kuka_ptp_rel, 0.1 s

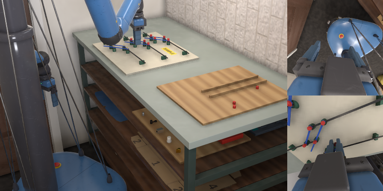R joints -19 21 90 0 -111 54, 526 -61 845, 0 -1 -100, -57 -82 1, 10. L joints 0 -37 99 0 -61 0, 150 216 597, 0 0 -100, 0 -100 0, 94. Torso joints 651. Base. Camera -894 -1244 1508, 69 56 -46, 62 -79 -4

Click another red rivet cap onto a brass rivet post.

R: PTP_REL {A1 -2.93, A2 0.95, A3 -1.37, A4 0.23, A5 0.61, A6 -0.27}
R: GRIP(0.0)
L: PTP_REL {A1 -0.14, A2 -0.01, A3 0.02, A4 -0.02, A5 0.00, A6 0.15}
